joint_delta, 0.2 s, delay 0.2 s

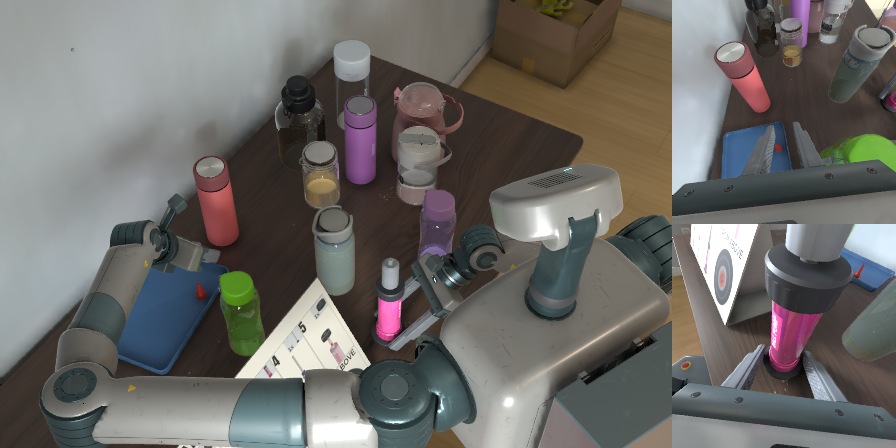R joints 17 31 -45 131 -131 71 -15, 409 12 767, 15 70 -69, 98 -21 0, 70. L joints 89 61 -98 100 -76 47 -27, 671 276 921, 32 -52 -79, -86 -51 -1, 34. Torso joints 668. Base. Camera -386 584 2245, 56 -32 -76, -53 -85 -3

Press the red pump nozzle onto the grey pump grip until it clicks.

R501499500500500502501490 L440486465455436402560500 T499
